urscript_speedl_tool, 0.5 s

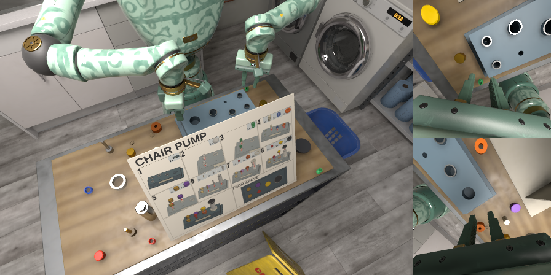R -100 578 409, 0 100 0, 4 0 -100, 23. L 135 623 567, 0 100 -1, -97 0 24, 29. Base. Camera 729, -3 87 49, 100 3 0

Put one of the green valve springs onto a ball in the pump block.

speedl(in_tool([0.000, 0.000, 0.000, 0.00, 0.00, 0.00]), a=5) # right
rq_move(201) # right
speedl(in_tool([-0.083, 0.010, 0.087, 0.00, 0.01, 0.21]), a=5) # left
rq_move(187) # left
set_base([0.000, 0.000, 0.000])
